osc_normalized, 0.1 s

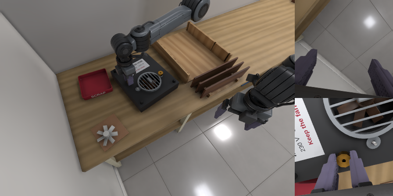R 410 -461 78, 0 0 -100, 53 85 0, 24. L 463 7 162, 0 0 -100, 0 100 0, 94. Base. Camera 764 -181 628, -46 -23 -85, -43 90 -1

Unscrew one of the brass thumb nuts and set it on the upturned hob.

[0.001, 0.001, -0.008, 0.001, -0.001, -0.017, 1.00, 0.000, 0.000, 0.000, 0.000, 0.000, 0.000, -1.00, 0.000, 0.000, 0.000]
